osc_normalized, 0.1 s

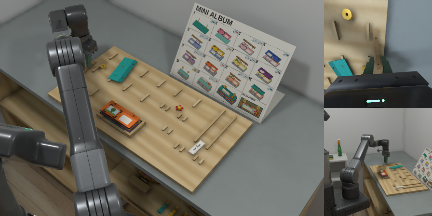R 685 382 54, 0 0 -100, 21 98 0, 23. Camera -380 -340 1145, 63 24 -74, 35 -94 0

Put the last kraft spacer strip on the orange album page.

[0.001, -0.001, -0.019, 0.000, 0.000, 0.000, 0.58]
